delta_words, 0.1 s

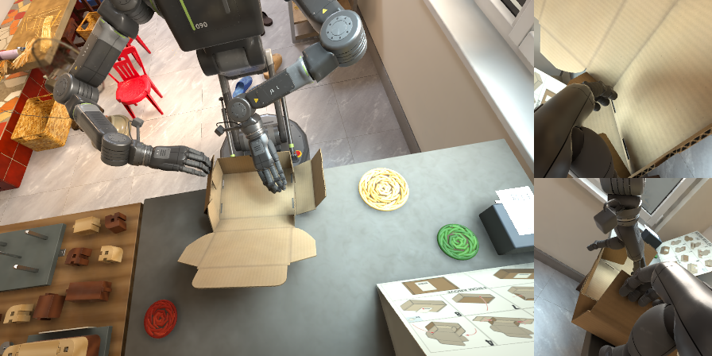R -338 691 430, 34 94 0, 94 -34 -1, 66, tips 15 7 124, 21 87 125, 4 88 125, -12 88 122, -28 89 109. L -110 760 433, 36 93 2, -5 0 100, 96, tips 16 24 116, 21 -118 117, 4 -118 118, -13 -118 115, -28 -115 94. Base. Camera 802, -15 87 47, 98 17 0

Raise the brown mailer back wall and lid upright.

R right 5 down 2 tipaway 0 open 1t500500500i500501500m500500500r500500500l500500500 L right 0 tipaway 0 close 1t499500500i500500500m500499500r500499499l500499499 B500500500
